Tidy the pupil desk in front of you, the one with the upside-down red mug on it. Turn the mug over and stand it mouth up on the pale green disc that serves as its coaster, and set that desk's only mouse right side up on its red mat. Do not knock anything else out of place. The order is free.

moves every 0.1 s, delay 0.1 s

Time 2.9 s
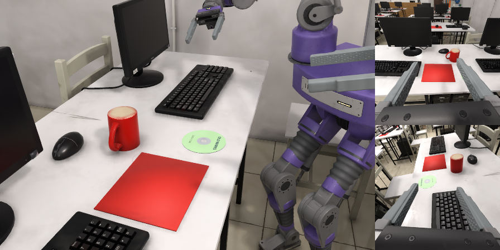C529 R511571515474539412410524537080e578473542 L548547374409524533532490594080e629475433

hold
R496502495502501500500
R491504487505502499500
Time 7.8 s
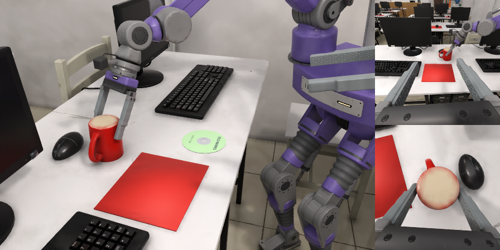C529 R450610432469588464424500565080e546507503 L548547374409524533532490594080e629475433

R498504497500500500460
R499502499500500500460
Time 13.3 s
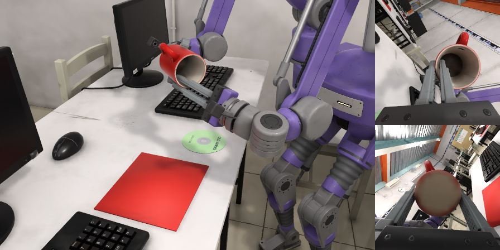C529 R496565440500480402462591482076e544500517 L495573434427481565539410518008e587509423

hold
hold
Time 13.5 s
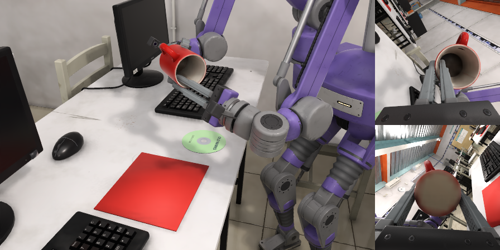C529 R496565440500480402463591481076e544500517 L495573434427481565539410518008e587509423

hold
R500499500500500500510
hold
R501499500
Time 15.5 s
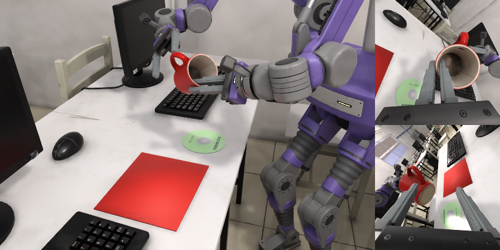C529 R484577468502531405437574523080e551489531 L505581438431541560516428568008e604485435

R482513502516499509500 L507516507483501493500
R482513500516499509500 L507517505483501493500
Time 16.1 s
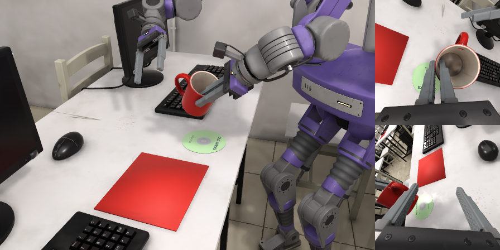C529 R473585467496559420424551541080e554487528 L508592441441570540508455589008e609480444

R483514495516499509500 L503519500484501493500
R484514495515499509500 L503518499484501493500
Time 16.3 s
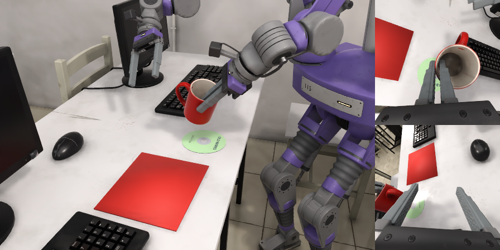C529 R469588466493568427421540546080e554487526 L509596441445578531506466594008e609479445

R484513495515499509500 L503517498483500492500
R484513494516499510500 L503515498483500492500
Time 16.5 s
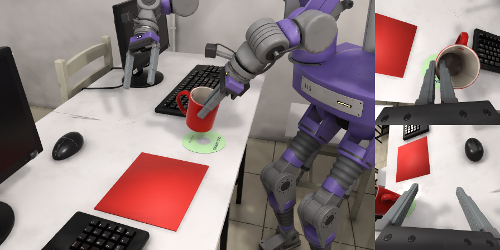C529 R466591465488575435418530549080e554487524 L510600440450584521505479598008e608479447

R484513493516499510500 L502513498484501493500
R485512493515500509500 L502510498488501495500
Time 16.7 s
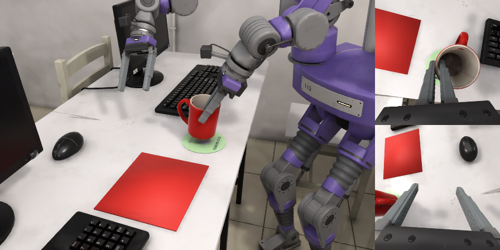C529 R462594464483581444416517551080e554488522 L510603440455589510505491600008e607480449

R486512494514500508500 L501507498494500497500
R489509494511499507500 L501505499498500498500
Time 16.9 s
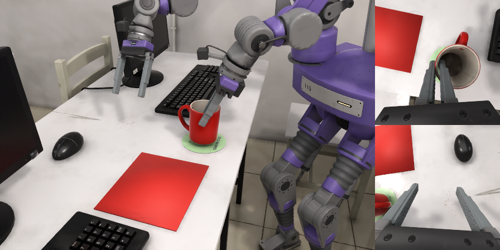C529 R459597462477586455415505552080e554489520 L510606439458591505505497600008e606480450

R492506495507499504500 L501503500
R496503497503500502500
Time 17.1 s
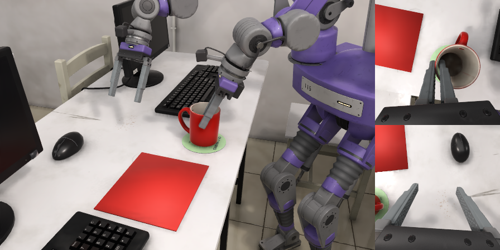C529 R457598461476587458414501551080e553490518 L510606439458591504505498600007e605481450

L500500501
hold
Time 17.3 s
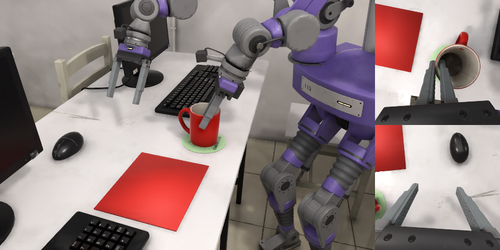C529 R457599461475587458414500552080e553490518 L511606439458591504505497600007e605481450

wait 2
L500500500500500501525
hold
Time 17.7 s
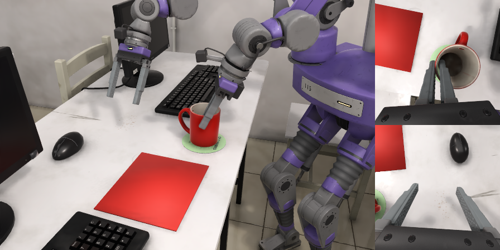C529 R457599461475587458414500552080e553490518 L511606439458591504505497600007e605481450

hold
hold
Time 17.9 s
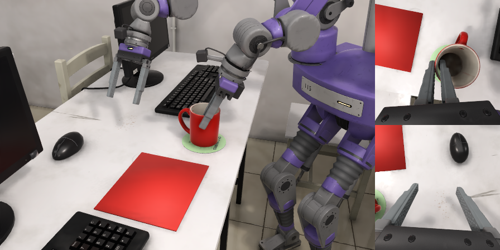C529 R457599461475587458414500552080e553490518 L511606439458591504505497600031e605481449

hold
hold
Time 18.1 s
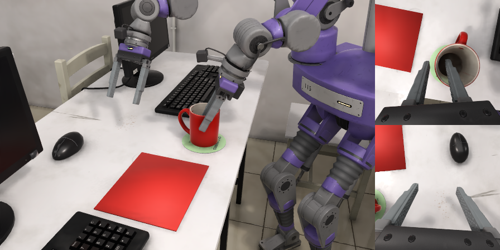C529 R457599461475587458414500552080e553490518 L511606439458590504505497600032e605481449

L501497500
L504491499
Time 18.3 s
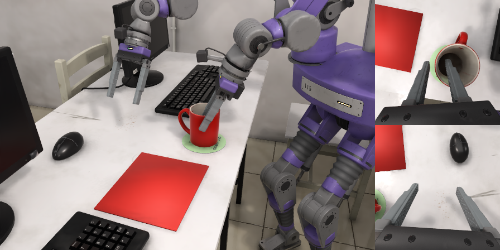C529 R457599461475587458414500552080e553490518 L511606439458590504505497600032e605480450

R497500498 L510482498
R491500495 L516472495
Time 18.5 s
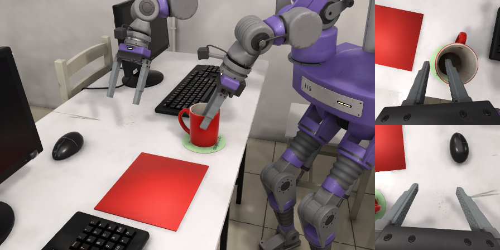C529 R457599461475587458414500552080e553491518 L513602439458590504505497600032e609478450

R481500490 L521467488
R469500484 L527467479
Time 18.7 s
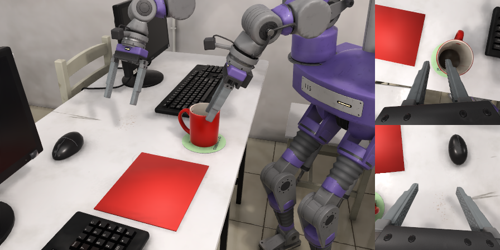C529 R453599459475587458414500552080e551493517 L517595436458590504505497600032e617474451

R462502479 L530471472
R459505477 L530476467
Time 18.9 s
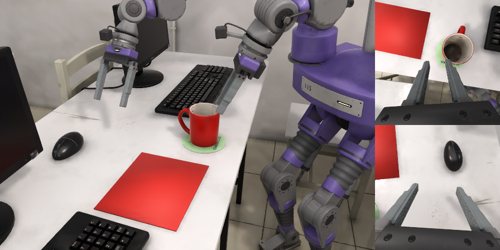C529 R443599453475588458414500551080e546499514 L525587429458590505505497600032e626471453

R460508476 L529481466
R462512476 L528484467
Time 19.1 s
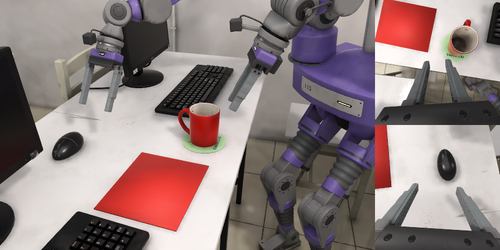C529 R436601449475588458414500552080e540508512 L530584423458590505505497600032e632470454

R471514480 L523487472
R483514486 L516491480
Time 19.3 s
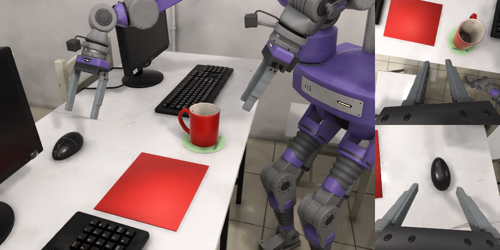C529 R429604445476588459414500551080e536517509 L535581417457590505505497600032e635469455

R492510493 L509495489
R497504497 L503498496
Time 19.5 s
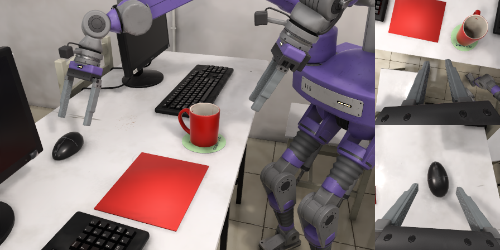C529 R427606443475588458414500551080e534521508 L537580414457590505505497600032e637469456

hold
R500500500
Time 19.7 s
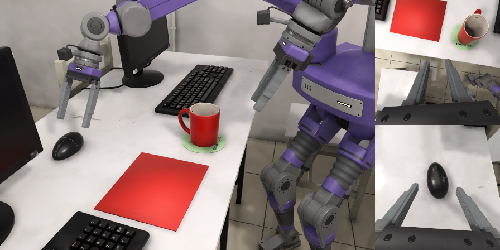C529 R427606442475587458414500552080e534521508 L538580414458590505505497600032e637469456

hold
R499504499
R497510495
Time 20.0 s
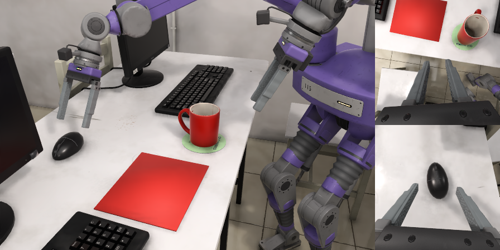C529 R427606443475587458414500552080e534522508 L538580414458590505505497600032e637469456

R495517491
R494522488
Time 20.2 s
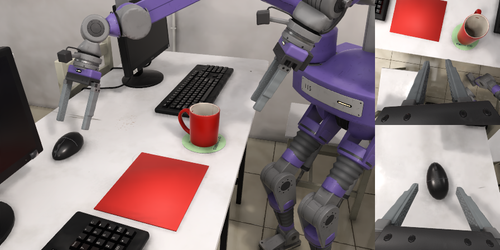C529 R426609441475587458414500552080e533526507 L538580414458590504505497600032e637469456

R494523488
R495521489
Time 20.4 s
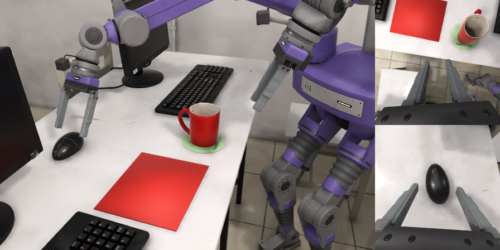C529 R425614439475587458414500552080e531532505 L537580414458590504505497600032e637469456

R496516492
R497510495
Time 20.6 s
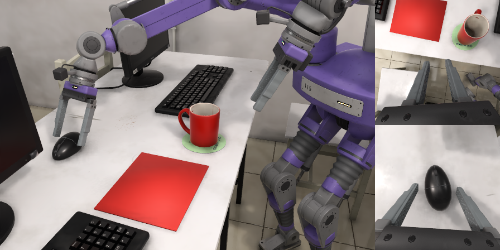C529 R424618436475587458414500552080e531538504 L537580414458590504505497600032e637469456

R498506498500500500460
R499503499500500500460
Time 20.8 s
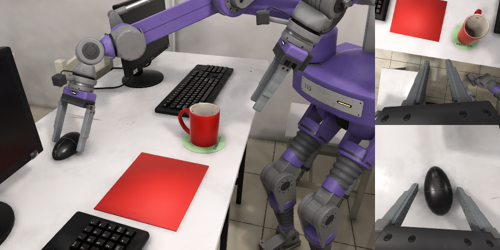C529 R423620436475587458414500552080e530540504 L537580414458590504505497600032e637469456

R499501499500500500460
R500500500500500500460
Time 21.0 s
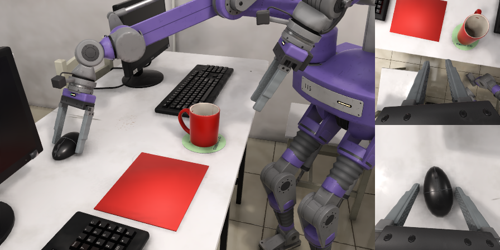C529 R423621435475587458414500551062e530541504 L537580414458590504505497600032e637469456

R500500500500500500490
R500500500500500500490
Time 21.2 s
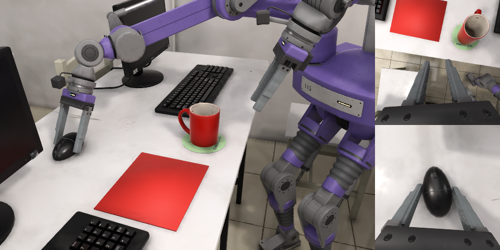C529 R423621435475587458414500551061e530541504 L537580414458590505505497600032e637469456

R500500500500500500490
hold
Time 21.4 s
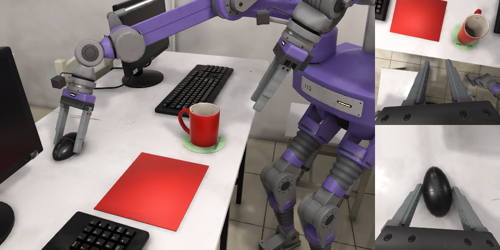C529 R423621435475587458414500551061e530541504 L537580414458590505505497600032e637469456

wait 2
R502491499
R507482496
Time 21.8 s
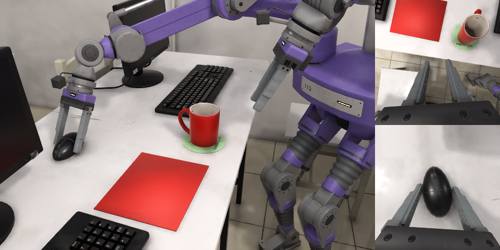C529 R423620435475587458414500551061e530539504 L537580414458590505505497600032e637469456

R520474488
R532472480
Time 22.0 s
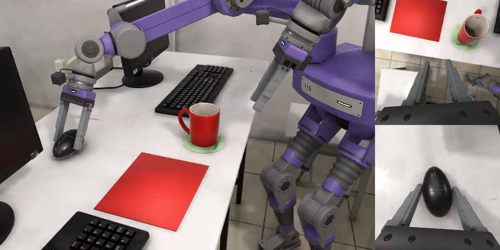C529 R427614433475587458414500552061e533532503 L537580414458590504505497600032e637469456

R541477475
R545484473
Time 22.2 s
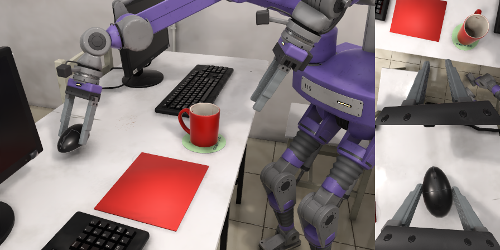C529 R433610429475587458414500552061e537521502 L537580414458590505505497600032e637469456

R546490472
R547494472
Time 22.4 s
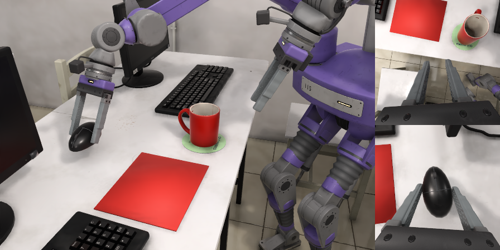C529 R446607422475587458414500552061e542514500 L537580414458590505505497600032e637469456

R547498471
R547501471
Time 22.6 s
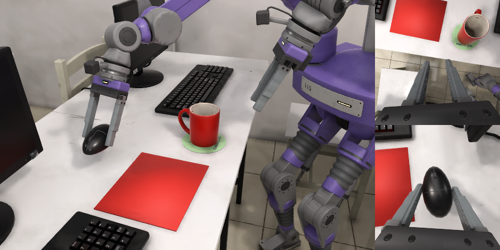C529 R456606416475587458414500552061e547509498 L537580414458590504505497600032e637469456

R546506472
R545510473
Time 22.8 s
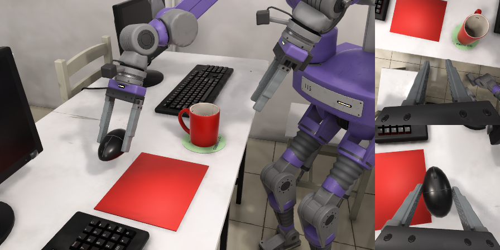C529 R464607411475587458414500552061e551506495 L537580414458590504505497600032e637469456

R541515475
R536518478
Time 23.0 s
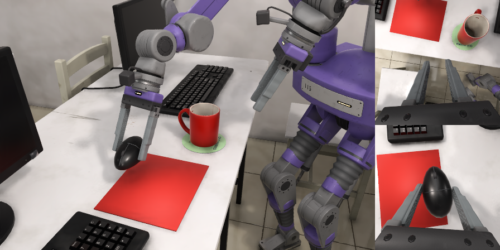C529 R473609405475587458414500552061e554506493 L537580414458590504505497600032e637469456

R526521484
R517521490
